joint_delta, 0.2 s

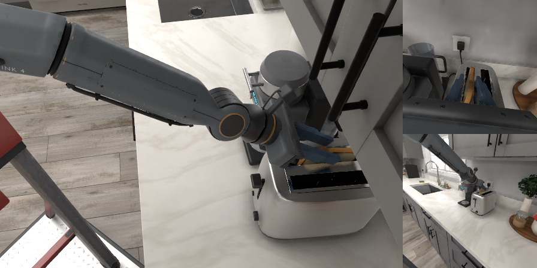R joints -40 28 97 155 3 24, 675 537 216, 64 56 -53, 66 -75 1, 37. Torso joints 651. Camera 707 33 862, -34 48 -81, 81 58 0

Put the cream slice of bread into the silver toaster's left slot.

R500499501502500498506
